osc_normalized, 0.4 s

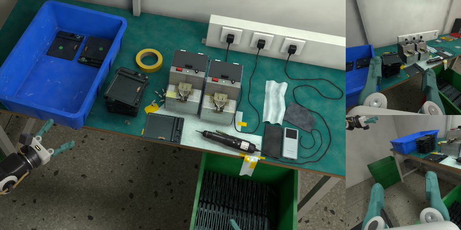R 343 -363 168, 52 85 -7, 85 -52 4, 72. L 480 147 329, 87 -49 -7, -49 -83 -26, 72. Camera -16 -225 1328, 53 6 -84, 19 -98 5

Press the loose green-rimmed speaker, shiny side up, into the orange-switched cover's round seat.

[0.001, 0.000, -0.217, 0.000, 0.000, 0.000, -1.00, -0.002, 0.001, -0.218, 0.000, 0.000, 0.000, -1.00]
